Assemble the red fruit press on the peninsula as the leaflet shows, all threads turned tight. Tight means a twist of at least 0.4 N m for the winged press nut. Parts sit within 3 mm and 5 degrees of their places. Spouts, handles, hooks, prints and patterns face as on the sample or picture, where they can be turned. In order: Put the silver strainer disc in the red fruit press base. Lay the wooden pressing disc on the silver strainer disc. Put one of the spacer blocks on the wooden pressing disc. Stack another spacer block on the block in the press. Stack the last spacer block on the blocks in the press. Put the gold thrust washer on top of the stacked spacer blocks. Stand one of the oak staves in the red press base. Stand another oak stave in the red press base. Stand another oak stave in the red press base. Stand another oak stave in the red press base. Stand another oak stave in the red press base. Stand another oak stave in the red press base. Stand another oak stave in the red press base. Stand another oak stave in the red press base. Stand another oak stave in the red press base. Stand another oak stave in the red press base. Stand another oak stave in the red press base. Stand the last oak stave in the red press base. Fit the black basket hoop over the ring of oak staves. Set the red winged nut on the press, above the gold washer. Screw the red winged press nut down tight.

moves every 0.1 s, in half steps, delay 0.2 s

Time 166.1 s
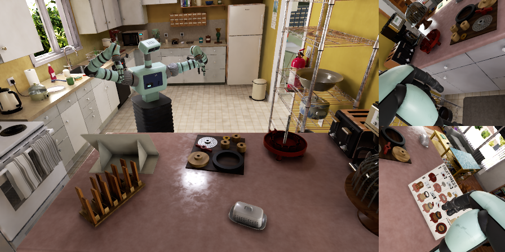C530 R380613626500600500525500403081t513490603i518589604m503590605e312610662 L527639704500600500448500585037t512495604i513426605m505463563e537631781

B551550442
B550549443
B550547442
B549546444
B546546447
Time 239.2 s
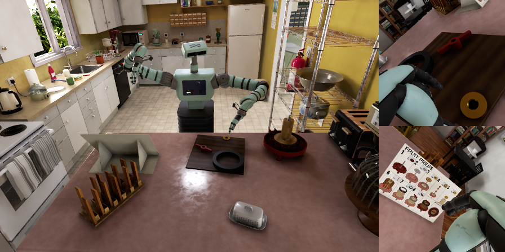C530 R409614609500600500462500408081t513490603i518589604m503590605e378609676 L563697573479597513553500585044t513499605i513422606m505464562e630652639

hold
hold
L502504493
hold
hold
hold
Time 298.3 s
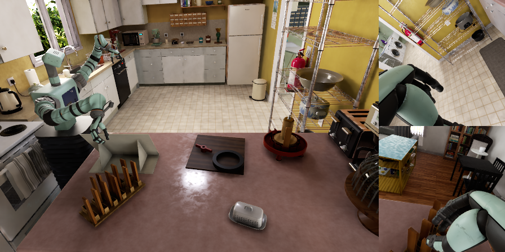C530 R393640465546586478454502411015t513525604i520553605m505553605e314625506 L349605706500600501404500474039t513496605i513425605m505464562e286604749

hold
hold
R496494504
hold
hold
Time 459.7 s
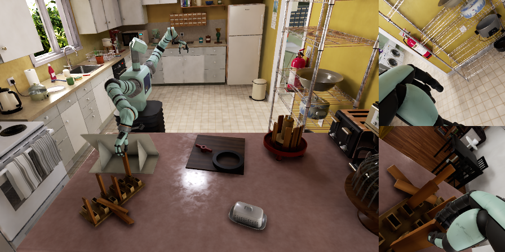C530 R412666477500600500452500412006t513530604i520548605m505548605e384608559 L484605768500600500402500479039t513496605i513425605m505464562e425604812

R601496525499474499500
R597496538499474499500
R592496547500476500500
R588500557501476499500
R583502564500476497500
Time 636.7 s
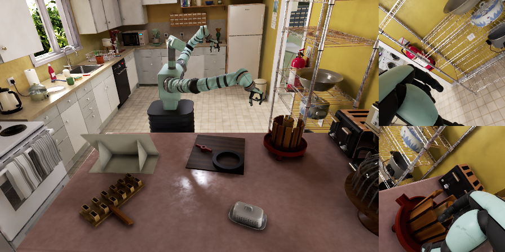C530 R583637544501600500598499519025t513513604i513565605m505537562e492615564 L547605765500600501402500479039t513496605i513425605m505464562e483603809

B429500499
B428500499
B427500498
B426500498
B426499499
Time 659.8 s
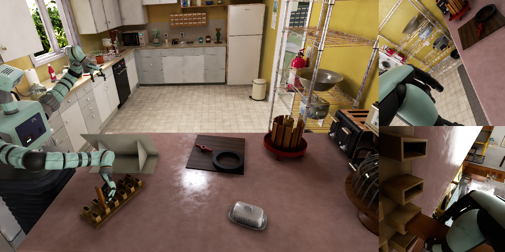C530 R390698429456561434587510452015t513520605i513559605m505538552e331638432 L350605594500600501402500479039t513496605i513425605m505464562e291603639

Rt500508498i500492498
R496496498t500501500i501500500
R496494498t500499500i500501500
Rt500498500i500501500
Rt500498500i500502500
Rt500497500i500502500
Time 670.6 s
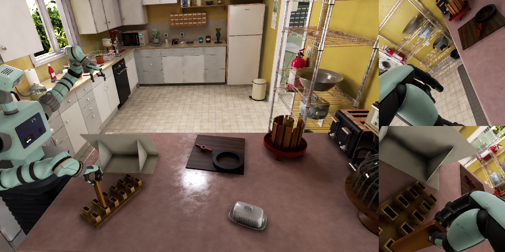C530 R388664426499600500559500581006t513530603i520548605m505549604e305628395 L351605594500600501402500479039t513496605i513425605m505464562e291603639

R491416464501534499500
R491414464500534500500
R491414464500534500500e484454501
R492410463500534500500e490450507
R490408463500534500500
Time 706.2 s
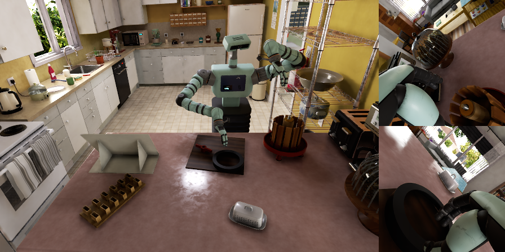C530 R544698532504596473512473405034t512516604i520563605m505562605e479656608 L620609552500600501458499591081t513511603i520411604m505411605e669597603

R503550489t501504500i500498500m500498500e508518500
R502550490t500502500e508520503
R499546493t501505500i500498500e504520507
R499538496t500499500i500501500m500501500
R499524499i500499500m500500501
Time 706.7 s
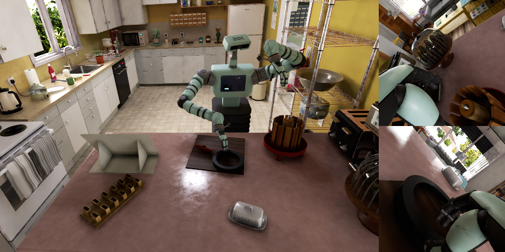C530 R545708530503596473511473404030t513519604i520561605m505561605e483662608 L620609552500600501458499591081t513511603i520411604m505411605e669596603

Ri500499500
Ri500499500
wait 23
Rt500504500i500495500m500494499
hold
Ri500495500m500494499
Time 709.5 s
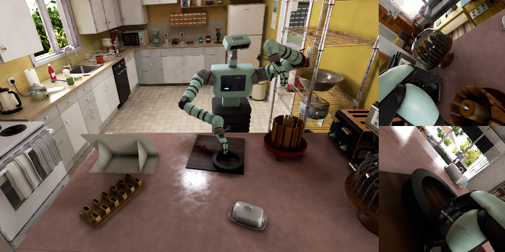C530 R545712530503596473511473404030t513518604i520560605m505560606e483663609 L620609552500600501458499591081t513511603i520411604m505411605e669596603

Rt500503500i500495500m500495500
Rt500503500i500501500m500495500
Rt500503500m500501500
Rt500504500i500502500
Rt501507498i499494499m500495498
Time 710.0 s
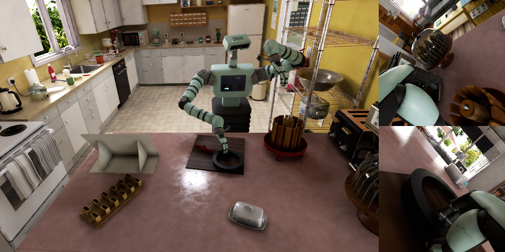C530 R545712530503596473511473404019t513522604i520555605m505553605e483663609 L620609552500600501458499591081t513511603i520411604m505411605e669596603

Rt501516495i499489497m499490496
Rt502523491i498485496m499486495
Ri498488496m499489495
Rt503522491i498488496m500490496
Ri499488496
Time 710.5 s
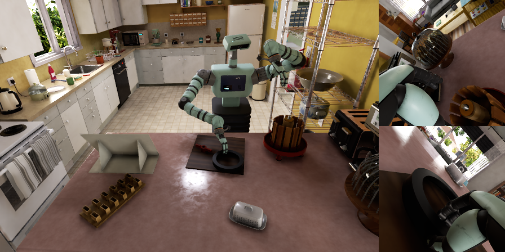C530 R545712530503596474511473404012t512527603i519553605m505550604e483663609 L620609551500600501458499591081t513511603i520411604m505411605e669596603

Rt503521492
hold
hold
hold
R500498497
R500496497
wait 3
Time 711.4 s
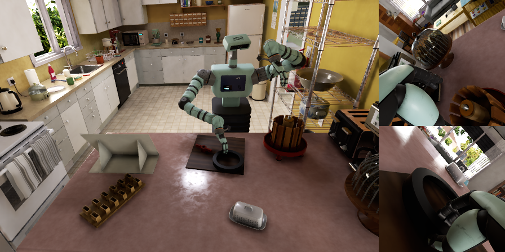C530 R545712530503596474511474404012t513527603i520553605m506549605e483663608 L620609551500600501458499591081t513511603i520411604m505411605e669596603

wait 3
R499484499493500498500
R497466500487500498500
R497458500486498500500i497486495m499490495
R497454500486498500500
R497446500484500498500t504521492m498486492
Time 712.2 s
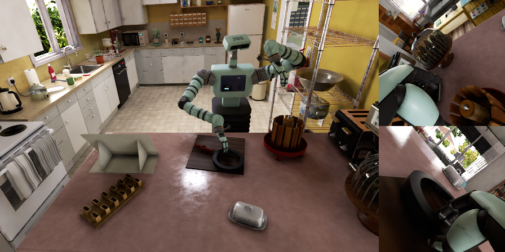C530 R545707530504595470511469405014t512527603i521555606m506552606e481662609 L620609551500600501458499591081t513511603i520411604m505411605e669596603

R499448501483500497500e481488507
R499454501484500498500e484490507
R497476497489500500500t502512495i500494498m500494497e489496505
R497494494493500498500t501510496m500496500e491498505
R497504494t499492505i501502503m501503505
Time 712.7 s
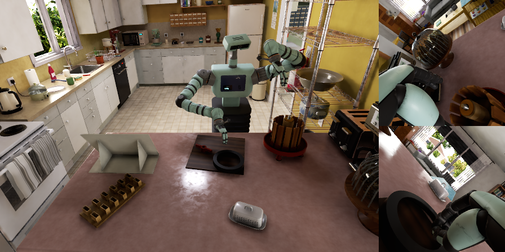C530 R545693531505591458511457410000t514539600i518545603m504541600e478659610 L620609552500600500458500591081t513511603i520411604m505411605e669596603

Rt499493504i501501502m501502504
Rt499496504i500499502m501500503
Rt499501502i500495500
Rt499503501
Rt500507497i499495498m499496498
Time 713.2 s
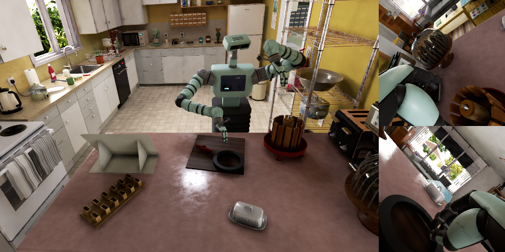C530 R545693530506590456511455411000t513533604i520546606m505543605e478659610 L620609552500600501458499591081t513511603i520411604m505411605e669596603

Rt501514494i498493497m499493496
Rt501511496i499494498m499495497
Rt501504499i500498500m500498499
Rt500503499
hold
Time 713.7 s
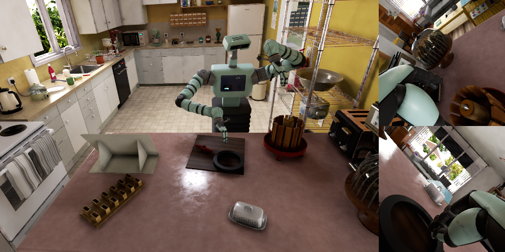C530 R545693530506590456511455411000t513536604i520542605m505541605e478659610 L620609552500600501458499591081t513511603i520411604m505411605e669596603

Rt500503499m500499499
hold
hold
Rt500504499
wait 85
R502510496503504500500t500503499i499499500m500499500
R506516494508508500500t500501499i500501500m500501500
R504518493510510499500t500494500i500507500m500507500
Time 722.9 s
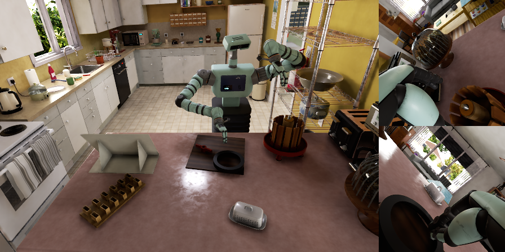C530 R545693530505590456510456411000t513535605i520542605m505542605e478660610 L620609552500600501458499591081t513511603i520411604m505411605e669596603

R507518493510510499500t500499500i501504500m500503500
R507520493510510502500t500494500i500508499m500507500
R507520493510510502500t500498500i500503500m500502500
R507520493510510499500t500493500i500508500m500507500
R507520493510510499500t500497500i500503500m500502500
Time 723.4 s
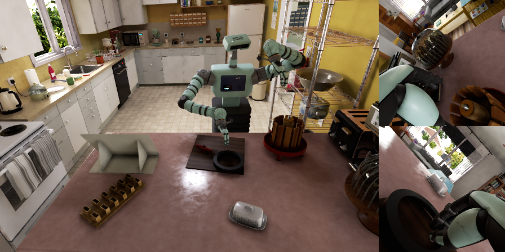C530 R547697530501593464502464407004t512531604i520547605m505548605e484662607 L620609552500600501458499591081t513511603i520411604m505411605e669596603

R507520493510510499500t500493500i500507500m500507500
R506520492510510499500t500498500i500502500m500502500
R507520493511510500500t500493500i500507500m500507500
R506522494510510502500t500498500i500502500m500502500
R506530494507508502500t500493500i500507500m500507500
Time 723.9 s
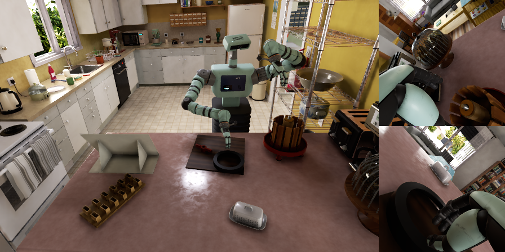C530 R549702529499596473492473404017t512525604i520554605m505554605e491663604 L620609552500600501458499591081t513511603i520411604m505411605e669596603

R504538496506506500500t500498500i500502500m500502500
R500540494t500495500i500504500m500504500e507510502
R499538496501502499500e503508503
R497526497m500502500
hold
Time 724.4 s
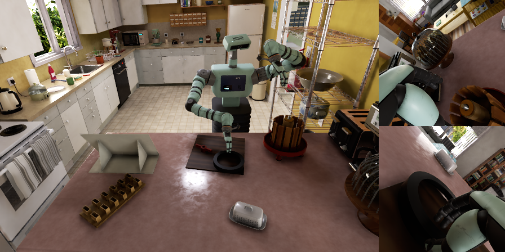C530 R551710529497598478487478403029t512519604i520560605m505560605e496666604 L620609552500600501458499591081t513511603i520411604m505411605e669596603

hold
hold
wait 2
R499508496
hold
hold
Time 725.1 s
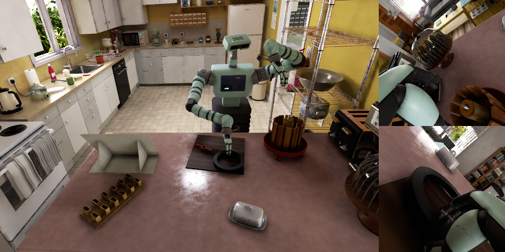C530 R551712529497598479487478403032t512517604i520561605m505561605e496667604 L620609552500600501458499591081t513511603i520411604m505411605e669596603

hold
hold
hold
R497504497
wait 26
L494506494t500497501i500502501m500502500
R503504503 L485516490503498500500t500499500i500501500m500501500
R505504511 L469530482504498502500t500497501i500503501m500503500
R508504520 L455544473504498502500
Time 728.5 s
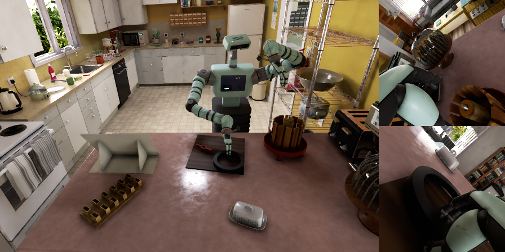C530 R551712529497598479487478403032t512517604i520561605m505561605e496667604 L619610551500600501458499591081t513509604i520412605m505412605e668597602

R512504530 L447552468506496503500t499496501i500501500m500503500
R517502541 L444556468507494504500t500495501i500499499m500501500
R521502549i500498500 L443558469507494504500t500491502i500501500m500503501
R521504551i500497500e494516511 L443558469506496503500t500496500i500500499m500505500e464526477
R523504553 L443558469504496504500t500497500i500499499m500505500e461530476
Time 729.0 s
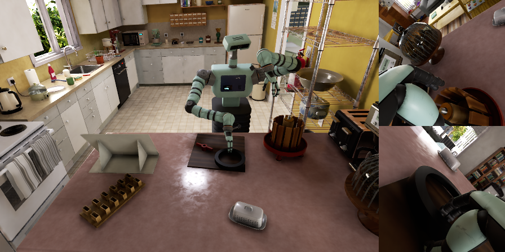C530 R555712539497598478487478403033t512517604i520563605m505562605e494671607 L606624544497600508454492588074t513503605i520418606m505415605e657602594

R521504551 L441558468504496504500m500504500
R521504551 L441558468506496503500t500498499i501500498m500505500
R521504551i499498499 L443558466507496504500t500497499i501504498m500505500
R523504553m500499500 L443560466506496506500t500497500m500505500
R524504551e514526514 L446566469504496504500i500499499m500501500
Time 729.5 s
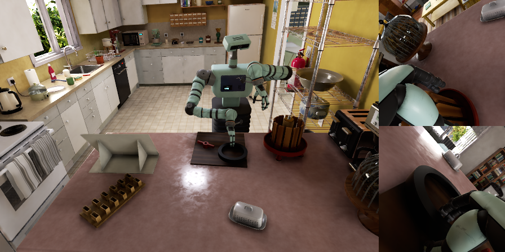C530 R562712555497598478487478403033t512517604i520562606m505562605e495677610 L590640536493599514451484586064t513499604i520422606m505423605e641612588

R521502549500498500500 L450572471504496502500t500493500i500498500m500504500
R509502538500490500500i500498500 L454580472504496502500t499498500i500503500m500502500
R497504525500482500500 L458588474503496503500t500496500m500505500
R484504510500474500500 L468596478501498504500t500496500i500505500m500505500
R475504497503468500500 L476602484t500496500i500505500m500505500
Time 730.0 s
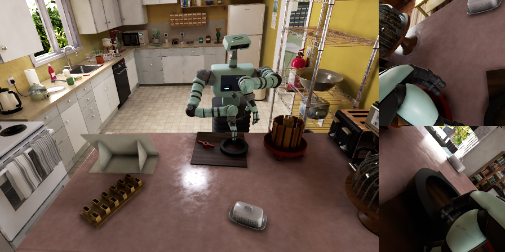C530 R565712567499597478494478403032t512517604i520562605m505561605e493680613 L578660529490598518448479583055t513494605i520426605m505427605e626624586

R472504494503466500500i501499500m500501500 L485604487500500500500t500496500i500505500m500505500
R470504492500464500500e439452506 L492604491t500496500i500505500m500505500
R470504492500464500500i500501500 L494602494t500496500i500505500m500503500
R472504491501466499500 L494596494t500498500i500501500
R475502488501464499500i500501500 L494578494t500494499i500503500m500504499
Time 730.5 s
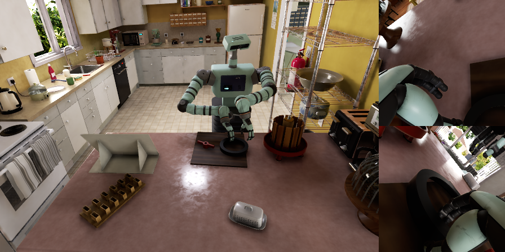C530 R559712566505598479525478406032t512517604i520560605m505562605e478668614 L575688528489598519448478582042t513488605i520433605m505435605e623639586

R475502488501466499500i500501500 L497556494t500501500i500501500m500501500
R478502488501472499500 L497530494t500495500i500504500m500503500
R482504490501478499500 Lt500501500i500502500m500499500
R490504493500488500500 Li500501500
R496504496500496500500 Lt500501500
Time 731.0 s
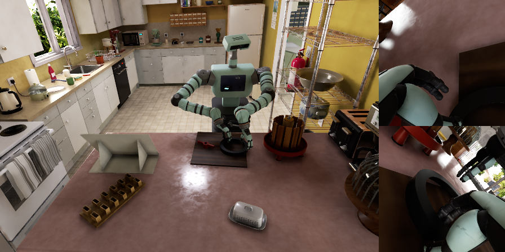C530 R553712564511598481551478417032t512517604i520562605m505562605e469658617 L575700528489598519448478582035t513484605i520436605m505437605e622646587

hold
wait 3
L495506491
L492506488
L492504488
L493504490
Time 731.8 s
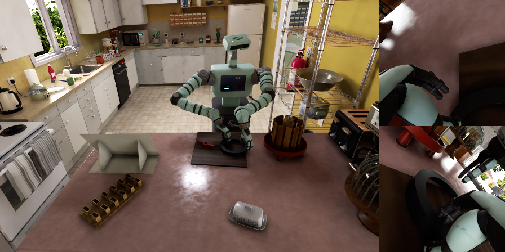C530 R553712564511598481552478418032t512517604i520562605m505562605e469657617 L575700528489598519448478582037t513485604i520436605m505436605e621646587

hold
hold
R492502494t501501500 L492520497t500499500i500501500
R487502493501500499500m500499500 L489536500t500498500i500502500m500502500
R490504493 L489542500t500496500
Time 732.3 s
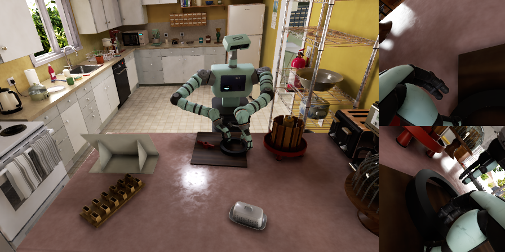C530 R553712564512598481552478418032t512517604i520562605m505562605e468657617 L575701527489598519448478582037t513485604i520436605m505436605e620647588

L492542497500500503500t500498500i500502500
L494540494t500497500i500502500
L494532494500500500500t500493499i500504500m500503500
L494520494t499500500i500501500m500501500
Lt500502500i500499500
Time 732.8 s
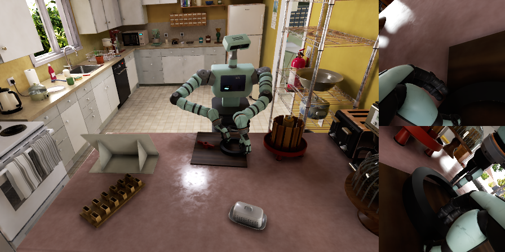C530 R552712563512598482552478417031t513518604i520562605m505561605e468657617 L574711528488597519448478583031t513482604i520439605m505438605e619652589

L496506493
Lt500502500i500499500
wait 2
Rt500505500i500496500m500495500 Lt500495500i500505500m500504500
hold
Ri500496500m500495500 Li500505500m500504500
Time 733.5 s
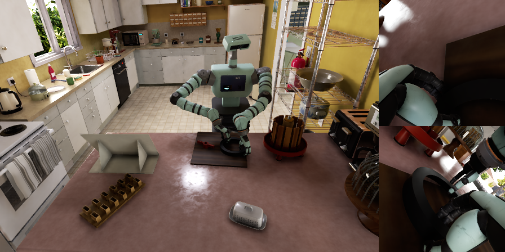C530 R552712563512598482552478418031t513518604i520562605m505561605e468657617 L574712528488598519448478582031t513483604i520439605m505439605e618652589

Rt500504500i500496500m500495500 Lt500496500i500505500m500504500
Rt500504500i500496500 Lt500496500m500504500
Ri500496500 Lt500501500i500501500m501500500
Rt500504499i500499500m500498499 Lt500494498i499504498m500502499
Rt501511497i499496499m500495498 Lt501487496i499507498m500505498
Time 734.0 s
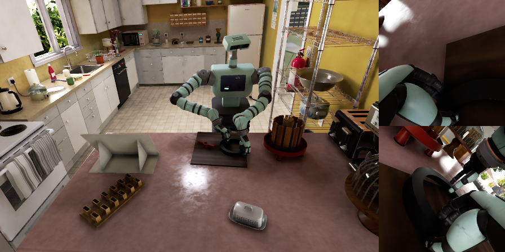C530 R552712563512598482552478418018t513524605i520555605m505553605e468657617 L574712528488598519448478582019t513477605i520445606m505445605e618652589

Rt501516494i499493497m500493496 Lt501482494i499509497m499507497
Rt501515495i499494498m500494497 Lt501484495
Rt501515495i499492498m499493498 Lt501484495i498510497m500507498
Rt501516495m499493498
Ri499491498
Ri499492498
Rt501513496i499494498m500496498
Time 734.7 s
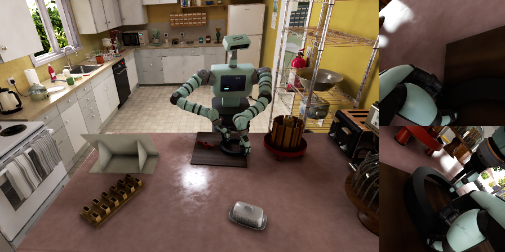C530 R552712563512598482552479417014t513526604i520554605m505551605e468657617 L574712528488598518448478583015t513474604i520446605m506447605e619652589

Rt501511497i500495499m500497499
Rt501509498i500496499m500498499
R499498499t501508498
Rt501507498i499497499m500498499
Rt500506498m500498499
Rt500505498i500497499m500499499
hold
Rt501508498i500496499m500497499 L494502494
R497494497t501512497i499494498m500496498 L494498494
R497488497t501515496i499493498m500494498 L496490493
R499480499t501514496 L497480494
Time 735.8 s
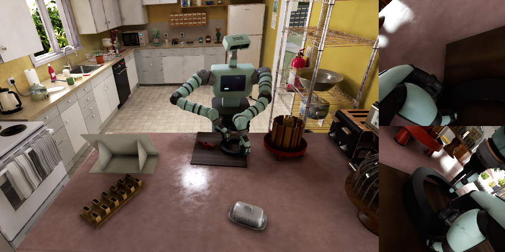C530 R552711563512598482552479417015t513525604i520554605m505551605e468656617 L574712528488598518448478583015t513474604i520446605m506446605e619652589

R497472500t501512496m499495498e493474498 L496472496
R497468500t501510497i499494498m499496498e489468500 L494468497
R499464499t501508498i499495499m500497499 L496466496
R499478499t501508498i499496499 L496478493t501486495i499509497
Rt501507498m500498499
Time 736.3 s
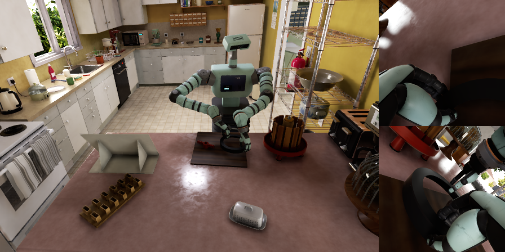C530 R552704563512598482552479417014t513526604i520554605m505551605e467650616 L574704528488598518448478583015t513474604i520446605m506446605e621648588

R496500498i500496499
Rt500506499 L496500496
Rt500505499
R499500499
Rm500498499
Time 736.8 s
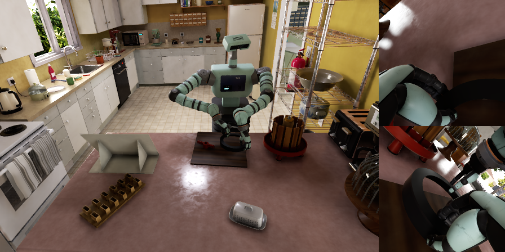C530 R552703563512598482552479417015t513525604i520555605m505552605e467649616 L574703528488598518448478583015t513475604i520447605m506447605e621648588

Lt501484495m499507496
Rt501505499
R497502500i499497499
hold
Rt500504499
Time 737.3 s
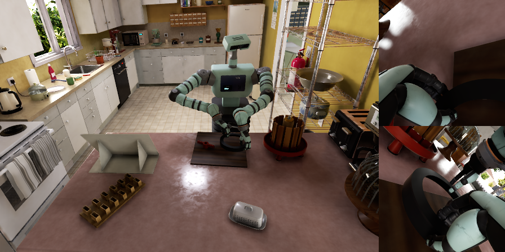C530 R552703563512598482552479417016t513525604i520555605m505552605e467650616 L574703528488598518448478583015t513475604i520447605m505447604e621648588

R497500497
Rt500505499
R499490499i500496499 L500490494503498500500
R502468496499496499500t501506498 L504470496503496500500
R503448494499492499500 L510448496500494500500
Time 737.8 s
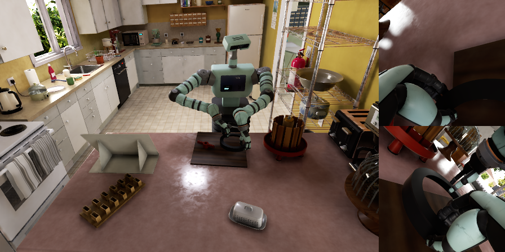C530 R552702563512598482552479417016t513525604i520555605m505552605e467649616 L574702528488597519447478582015t513475604i520447605m505447604e621647588

R504432493500492500500 L514430495500492500500
R506422492501492499500t500507499m500497499 L516422496503490500500
R506420492501490499500t501509498i499495498m500496498 L516420496503490500500
R504420493500490500500t501510497i499494498 L516418496501492499500
R504420493500490500500t501509497 L517418498501492499500
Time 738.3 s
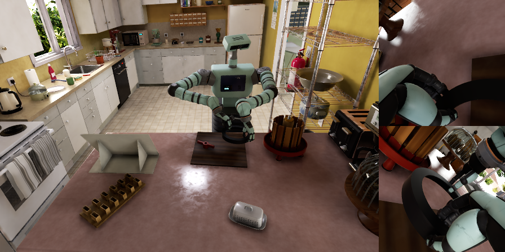C530 R554684561514598484559479422015t513525604i520554605m506552605e466635614 L578684528487597518441478578015t513474604i520447605m505447604e627638585

R506420492500490497500t500507498i500495499 L517418498503490500500
R506420492500490497500e501438507 L517420498503490500500
R510420490501490499500t501509498i499494499m499496498 L521420496501490499500
R516422490501490499500i499494498 L528420495501490499500
R526426486499490499500t501509498 L538426494503488500500
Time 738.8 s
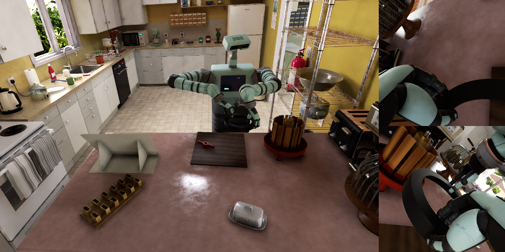C530 R557662560516598486566479427015t513526604i520555605m506552605e468620614 L584662529486598517435478572015t513475604i520447605m505447604e630625585

R537434484499488499500t501507498i500495498 L550434494503488500500
R550446483499488499500t501507498m500497499 L564444492501488499500
R563458482499488499500 L575458492501488499500
R570472480499488499500 L582472491501488501500
R573484480500490497500t500508498i499494499m500496498 L584484489501488501500
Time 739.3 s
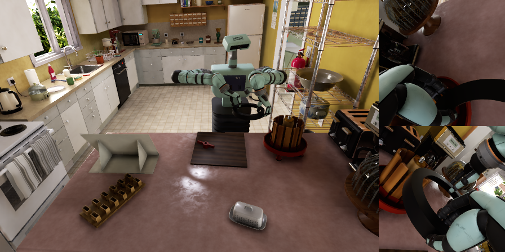C530 R569645556517598488573479435015t513526604i520555605m505552605e478613608 L600646529485598516427478564015t513475604i520447605m505447604e640615587

R573494480499492499500 L584494489501490499500
R573502480499492499500 L584500489501490499500
R574504482499492499500 L584504489501490501500
R575504481499492499500t501506498i499495498 L584504489501492501500
R575504481499490499500i499495499m500497499 L584502489501492499500e562506521
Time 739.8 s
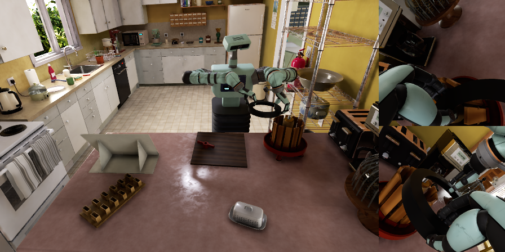C530 R591644552518598490579479442015t513526604i520555605m505552605e497614599 L624644527483597515421477557015t513475604i520447605m505447604e656614590

R574506482499490499500t501505499i500496499e574500485 L584502489501490499500
R573506480499492499500t501506499i500495499e575496489 L581504489500490500500
R573502480497492497500t500507498i499493498m499495498e578500495 L582500491500492500500
R567506483497492497500i499494498m499496498e576508496 L575506492501492499500
R554504484499494499500t500505498i499495498e565506502 L561502492500492500500m500506498
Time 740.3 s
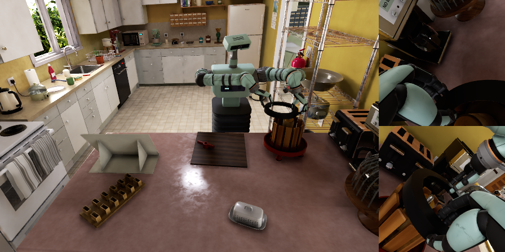C530 R613645548519598492584479450015t513526604i520555606m506552606e519617595 L648646526482597514416477550015t513475604i520447605m505447604e668617594

R534502487t500504499i500495499m500497498e544498505 L538500494
R512500492t501506499i499493498m500496498e521492502 L514498495
Rt501510498i499492498m500494498e501490501
Rt501511497i499492498
R494500497499500499500t501510497
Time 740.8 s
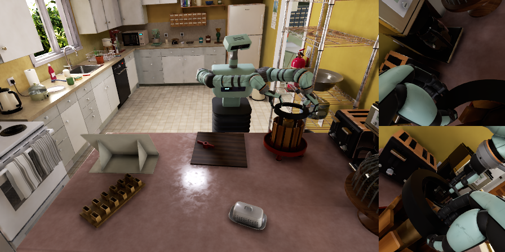C530 R622646546520598492585479452015t513526604i520555605m505552605e530619595 L658646525481597513415477547015t512475604i520447605m505447604e672618596

Rt501507498i499494498m500496498
Rt501505498i500495498m500497498
R497506497t500503499i500496499m500498499 L499506496
R496520498500500497500 L499518496501500499500
R496532496t501507498i499494498m500496498 L499530496
